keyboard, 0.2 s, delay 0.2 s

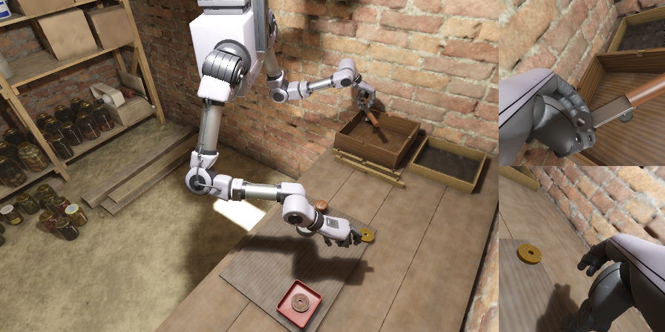R 241 869 575, 28 96 -8, 95 -29 -9, 68, tips 15 5 124, 24 88 125, 5 88 125, -11 40 66, -27 38 60. L 501 795 1285, 2 100 -6, -99 1 -15, 22, tips 15 -28 124, 22 -65 124, 5 -65 124, -12 -43 56, -28 -40 51. Base. Camera 982, -5 66 75, 100 8 0

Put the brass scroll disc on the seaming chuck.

R> d28 f14 w27 e4 l3 L> x15
